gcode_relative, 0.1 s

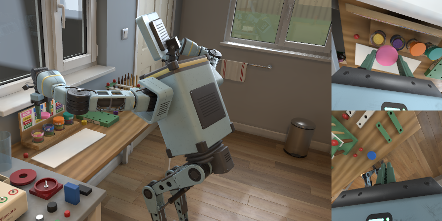R 438 -390 255, 0 0 -100, -17 -99 0, 3. L 513 542 169, 0 0 -100, 28 -96 0, 57. Base. Camera -787 1291 832, 54 -75 -39, -78 -61 9

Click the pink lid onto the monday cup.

T1 G91 G1 X0.0 Y0.0 Z0.0 A0.0 B0.0 C0.0 S6.5
T2 G91 G1 X1.1 Y10.8 Z-8.5 A0.0 B0.0 C0.0 S50.9
